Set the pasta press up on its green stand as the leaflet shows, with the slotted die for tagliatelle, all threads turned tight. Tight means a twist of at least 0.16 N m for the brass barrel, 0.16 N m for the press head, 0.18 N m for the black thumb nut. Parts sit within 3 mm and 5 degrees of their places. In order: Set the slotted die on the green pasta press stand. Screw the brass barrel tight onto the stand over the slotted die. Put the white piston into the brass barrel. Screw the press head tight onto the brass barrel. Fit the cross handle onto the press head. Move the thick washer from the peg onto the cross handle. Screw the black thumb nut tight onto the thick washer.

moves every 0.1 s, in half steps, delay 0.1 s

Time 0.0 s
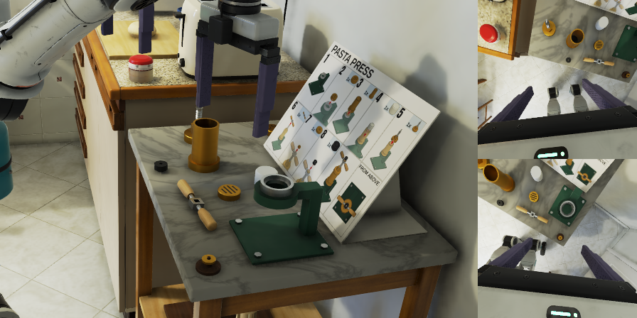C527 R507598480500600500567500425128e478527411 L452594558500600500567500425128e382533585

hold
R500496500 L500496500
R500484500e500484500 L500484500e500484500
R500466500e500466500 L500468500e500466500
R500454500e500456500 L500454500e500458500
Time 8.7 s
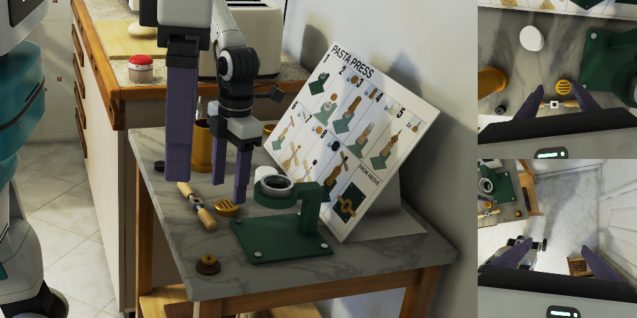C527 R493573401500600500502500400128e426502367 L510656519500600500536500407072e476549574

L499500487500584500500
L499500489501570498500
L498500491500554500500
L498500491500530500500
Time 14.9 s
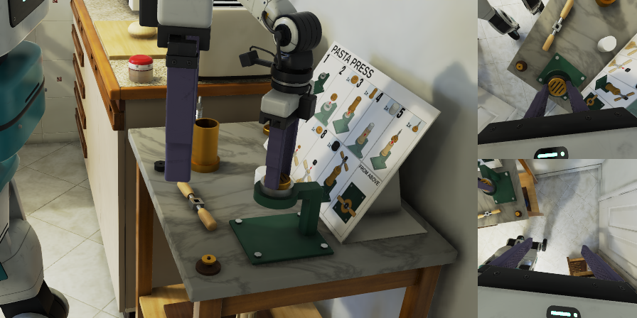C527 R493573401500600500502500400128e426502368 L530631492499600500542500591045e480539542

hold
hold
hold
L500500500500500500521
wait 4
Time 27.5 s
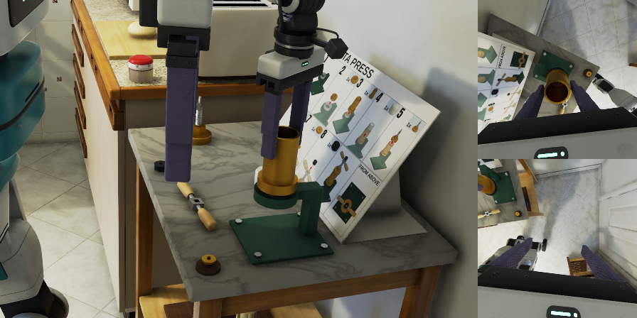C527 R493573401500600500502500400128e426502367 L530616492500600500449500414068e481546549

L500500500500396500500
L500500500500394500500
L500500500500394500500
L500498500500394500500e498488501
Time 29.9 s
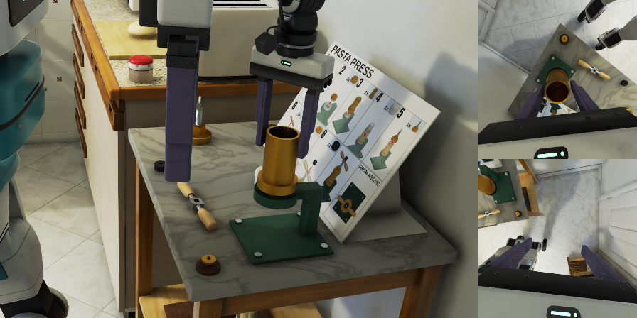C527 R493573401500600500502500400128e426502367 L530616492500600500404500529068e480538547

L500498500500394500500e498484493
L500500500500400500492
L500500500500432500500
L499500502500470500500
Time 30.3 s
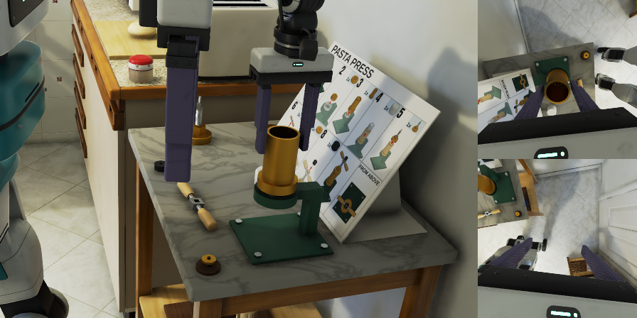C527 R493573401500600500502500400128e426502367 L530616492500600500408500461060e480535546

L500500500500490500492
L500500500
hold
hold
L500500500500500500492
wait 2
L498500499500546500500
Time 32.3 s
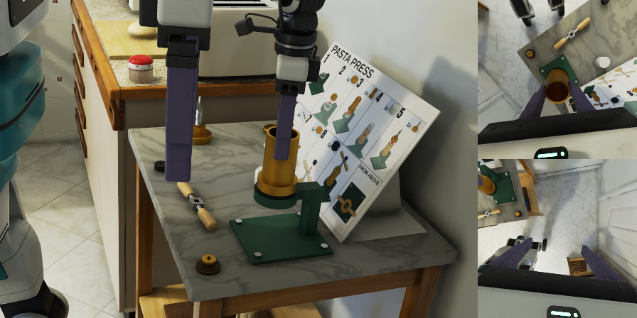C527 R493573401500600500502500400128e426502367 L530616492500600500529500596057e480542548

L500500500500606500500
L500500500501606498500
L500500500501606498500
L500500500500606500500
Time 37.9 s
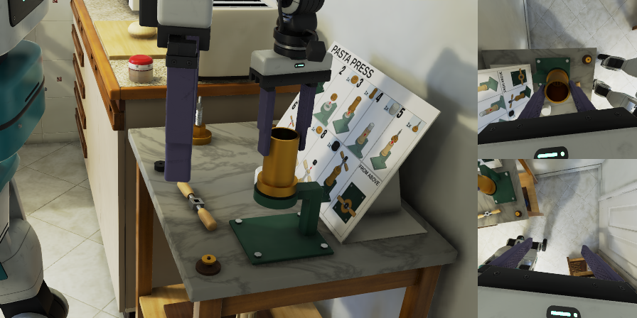C527 R493573401500600500502500400128e426502367 L530616492500600500410500457058e480536547

hold
hold
L500500500500500500492
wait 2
L500502500500546500500
L500502500500592500500
L500502500500606500500
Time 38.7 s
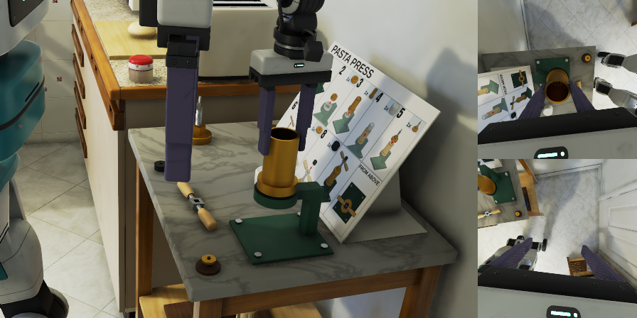C527 R493573401500600500502500400128e426502367 L530616492500600500402500481058e480537547

L500502500502606501500
L500502500502606501500
L500502500500606500500
L500502500500606500500
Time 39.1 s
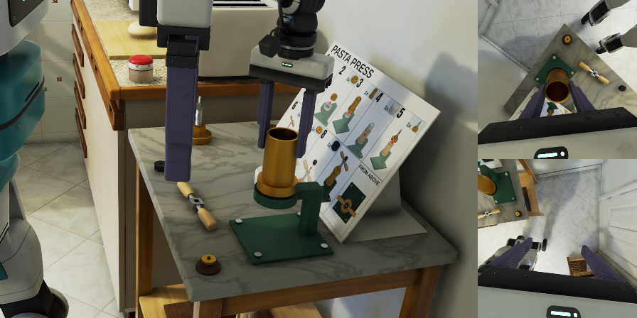C527 R493573401500600500502500400128e426502367 L530617492500600500425500567058e480540548

L500502500500606500500
L500502500500606500500
L500502500500606500500
L500502500500606500500
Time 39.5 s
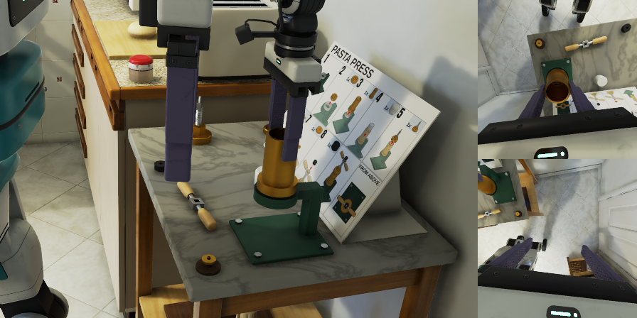C527 R493573401500600500502500400128e426502367 L530617492500600500488500599058e480541548

L500502500500606500500
L500502500500606500500
L500502500500606500500
L500502500500608500500
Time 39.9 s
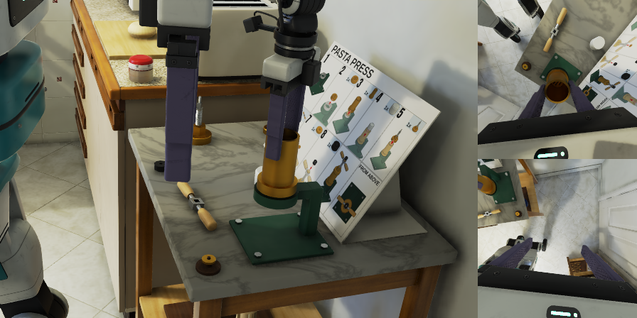C527 R493573401500600500502500400128e426502367 L530617492500600500565500576058e481543548

L500502500500608500500
L500502500500606500500e501498498
L500502500500606500500
L500502500500606500500
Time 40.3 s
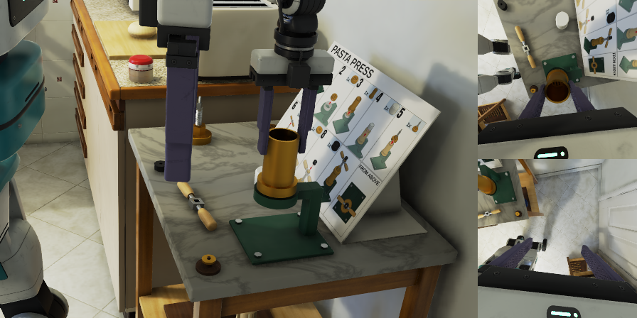C527 R493573401500600500503500400128e426502367 L530617492500600500600500503058e481543548

L500502500500606500500
L500502500500606500500
L500502500500606500500
L500502500500606500500
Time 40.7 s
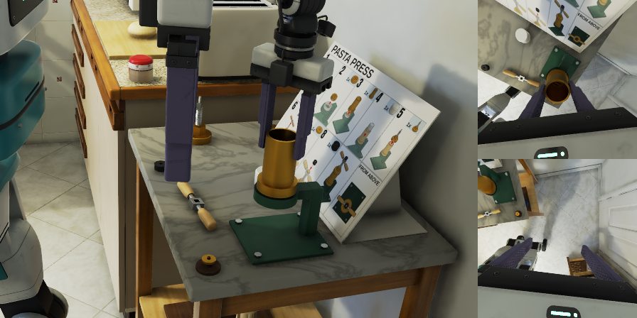C527 R493573401500600500502500400128e426502367 L530617492500600500570500429058e481545549

L500502500500606500500
L500502500500606500500
L500502500500606500500
L500502500500606500500
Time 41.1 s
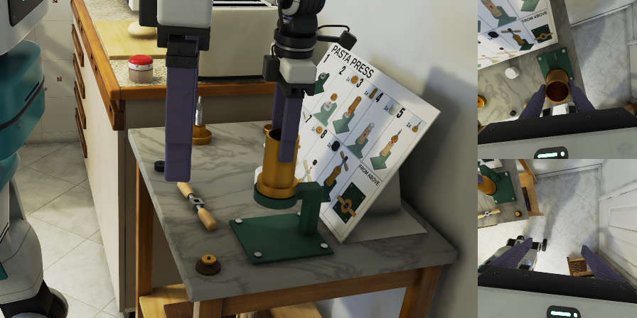C527 R493573401500600500502500400128e426502367 L530617492500600500495500400058e481546549

L500502500500600500510
L500502500500566500500
L500502500500530500500
L500500500500510500500
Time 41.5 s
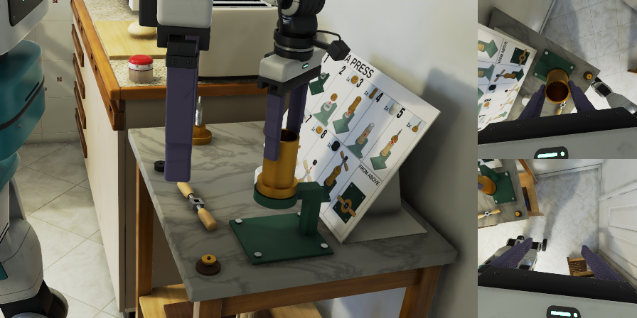C527 R493573401500600500502500400128e426502367 L530617492500600500439500421068e481547549

hold
hold
hold
hold
L500500500500458500500
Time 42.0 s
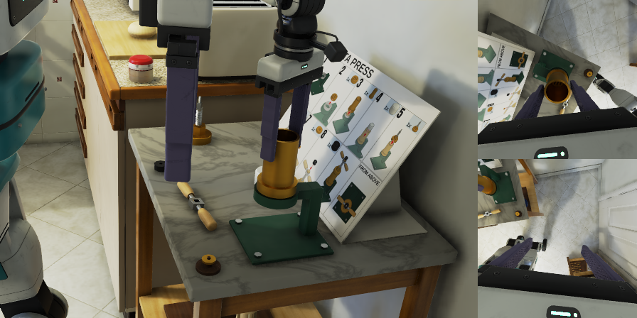C527 R493573401500600500502500400128e426502367 L530617492500600500441500419068e481547549

L500500500500416500500
L501500498500402500500
L501500498500400500500
L500500500500400500500
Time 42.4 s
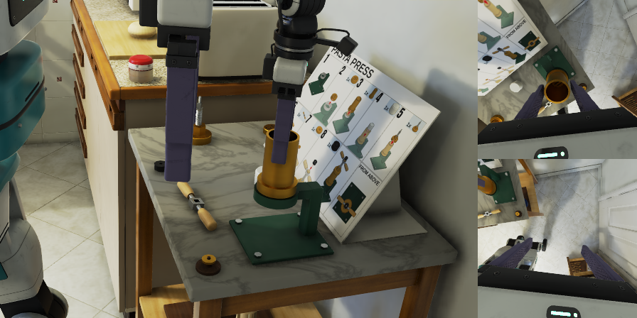C527 R493573401500600500502500400128e426502367 L530617492500600500503500400068e481546548

L500500500500400500500e498488501
L500500500498400499500
L500500500500402500500
L501500502500402500500
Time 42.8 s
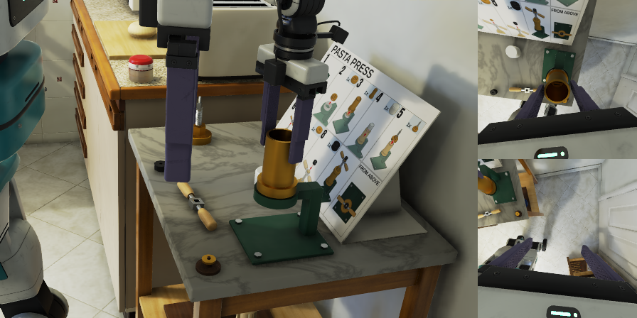C527 R493573401500600500502500400128e426502367 L530617492500600500572500430068e481544548

L500500500500402500500
L500500500500400500500
L500500500500400500500
L500500500500402500500
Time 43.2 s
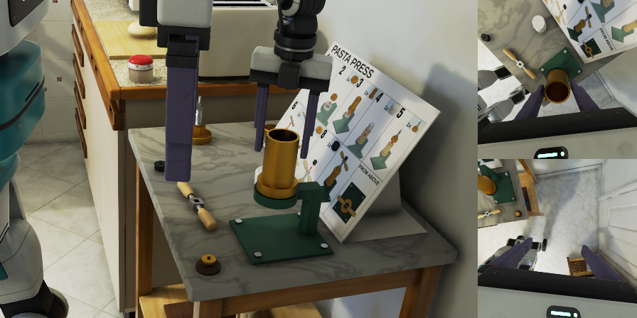C527 R493573401500600500502500400128e426502367 L530617492500600500600500500068e481544548

L500500500500408500492
L500500500500438500500
L500500500500470500500
hold
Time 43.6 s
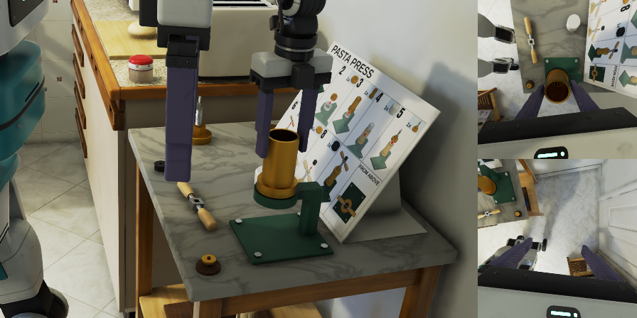C527 R493573401500600500502500400128e426502367 L530617492500600500588500548060e481543548

hold
L500500500501500498492
hold
hold
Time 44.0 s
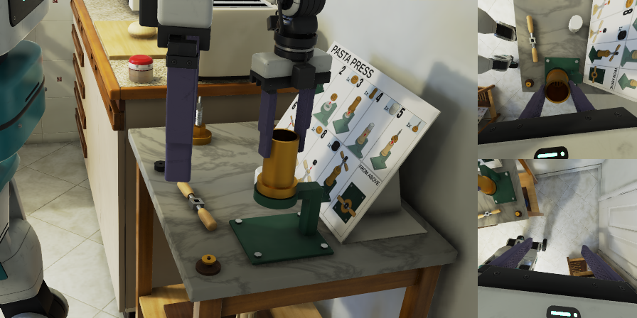C527 R493573401500600500502500400128e426502367 L530617492500600500588500548057e481543548

hold
L500500500500540500492
L500500500500580500500
L500500500500592500500
L500500500500590500500
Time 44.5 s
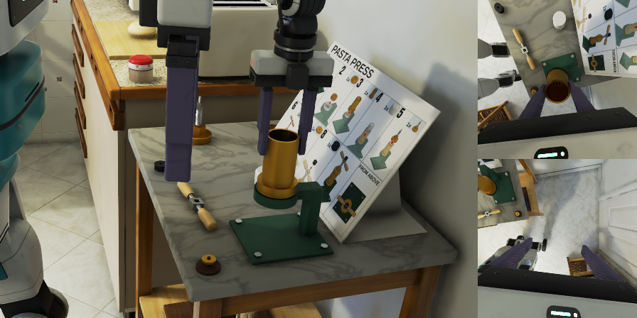C527 R493573401500600500502500400128e426502367 L530617492500600500600500492057e481544548

L500500500500590500500
L500500500500592500500
L500500500500592500500
L500500500500592500500
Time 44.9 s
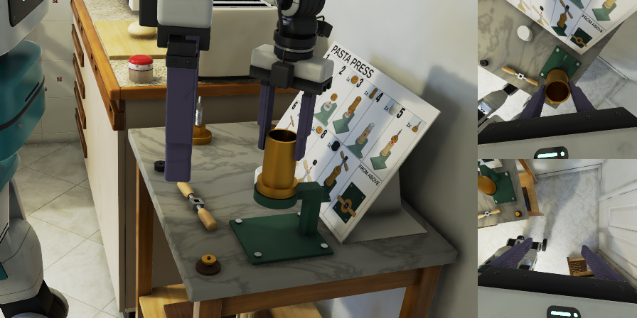C527 R493573401500600500502500400128e426502367 L530617492500600500577500436057e481545549

L500500500500592500500
L500500500500590500500
L500500500500580500500
L500500500500566500500
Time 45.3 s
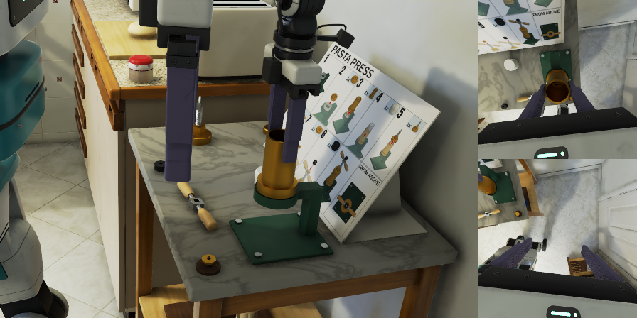C527 R493573401500600500502500400128e426502367 L530617492500600500514500401057e481546549

L500500500500550500500
L500500500500536500500
L500500500500520500500
L500500500500512500500
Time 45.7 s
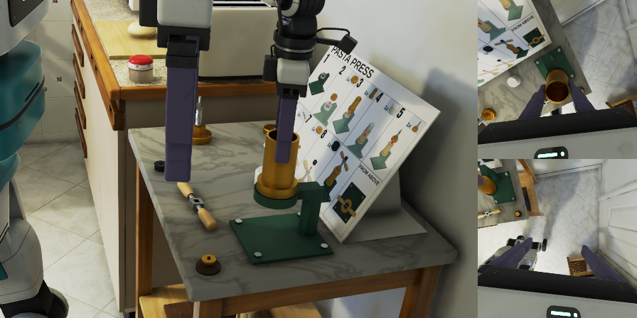C527 R493573401500600500502500400128e426502367 L530617492500600500494500400058e481546549

hold
hold
L500500500500534500500
L500500500500560500500
